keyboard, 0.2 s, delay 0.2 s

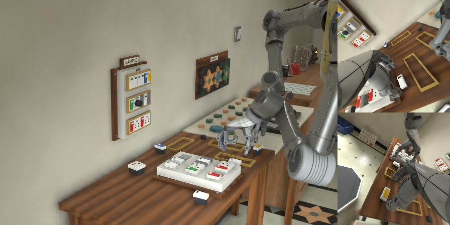R 378 569 1571, 0 100 0, -64 0 -76, 69, tips 12 8 134, 26 93 136, 7 93 136, -11 43 71. L 259 570 1422, 0 100 0, 89 0 -46, 68, tips 12 -9 134, 25 -93 135, 7 -93 136, -11 -44 71. Camera 647, 1 29 96, 100 -2 0

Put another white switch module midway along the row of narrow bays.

L> f15 x12 thumb 1 -2 0 index 0 4 0 middle 0 4 0
